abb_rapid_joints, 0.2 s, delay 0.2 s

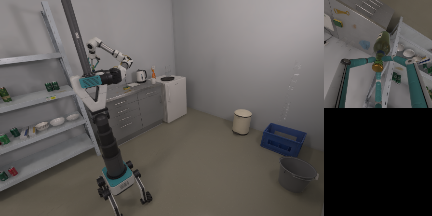R joints 99 46 -56 100 -110 103 134, 619 -200 1337, 64 0 -77, 0 100 0, 22, tips 0 -14 199, 16 10 198, -16 11 200. Torso joints 415. Base. Camera -1161 207 1518, 74 -53 -41, -62 -78 -10
MoveAbsJ [99.4,46.4,-55.5,99.6,-109.5,103.4,134.5], vmax, fine, tool0;
g_MoveTo 21.9;
Set_thumb [0.0,-14.2,199.2];
Set_index [15.6,9.7,198.2];
Set_middle [-16.0,11.0,199.6];
Set_torso [414.8];
Set_base [0.0,0.0,0.0];

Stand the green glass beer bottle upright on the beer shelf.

MoveAbsJ [99.5,46.7,-55.3,100.3,-109.7,103.2,134.7], vmax, fine, tool0;
g_MoveTo 18.3;
Set_thumb [0.0,1.9,193.7];
Set_index [-18.4,-0.4,186.2];
Set_middle [23.5,-8.3,177.6];
Set_base [31.0,125.3,0.3];
